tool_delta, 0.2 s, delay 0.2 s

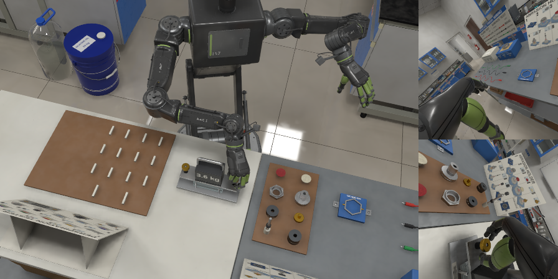R 118 1411 774, -24 96 -12, 46 0 -89, 36, tips 15 21 124, 23 72 125, 6 72 125, -10 40 66, -22 39 60. L 551 1240 1029, 16 97 -20, -60 26 76, 96, tips 15 12 123, 21 -106 124, 4 -106 125, -13 -107 122, -28 -104 102. Base. Camera 1510, 1 83 56, 100 -2 0

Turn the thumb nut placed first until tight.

R500500499500500500498t500502500i500498500m500498500r500500500l500500499 L500500500 B500500500
